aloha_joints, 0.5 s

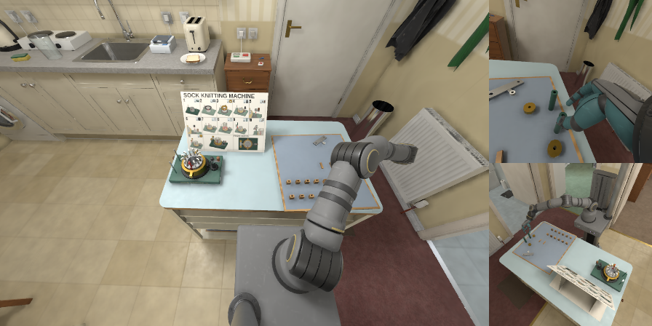R joints 23 61 -46 72 96 53 -49, 528 -382 96, 32 35 -88, 74 -67 0, 15, tips 13 20 104, 13 59 106, 5 37 62. Torso joints 536. Base. Camera 13 159 698, 58 1 -81, 2 -100 0
[0.393, 1.057, -0.811, 1.262, 1.671, 0.928, -0.849, 0.19, 0.013, 0.020, 0.104, 0.013, 0.059, 0.106, 0.005, 0.037, 0.062, 0.536, 0.000, 0.000, 0.000]

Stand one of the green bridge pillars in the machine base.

[0.406, 1.087, -0.779, 1.270, 1.707, 0.903, -0.900, 0.19, 0.013, 0.020, 0.104, 0.013, 0.059, 0.106, 0.005, 0.037, 0.062, 0.536, 0.000, 0.000, 0.000]
